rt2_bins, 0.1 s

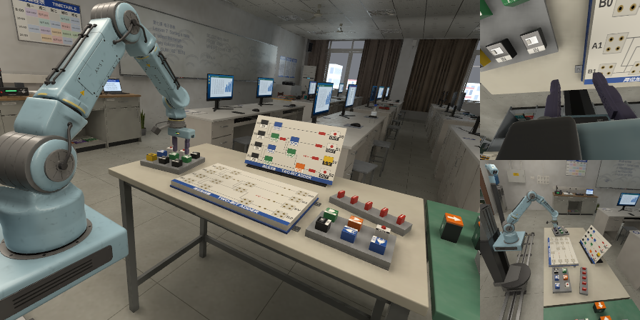R 566 137 120, 0 0 -100, 13 -99 0, 46. Base. Camera -128 -613 415, 80 51 -31, 56 -83 7

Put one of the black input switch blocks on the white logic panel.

0 137 142 123 128 128 128 92 128 128 128
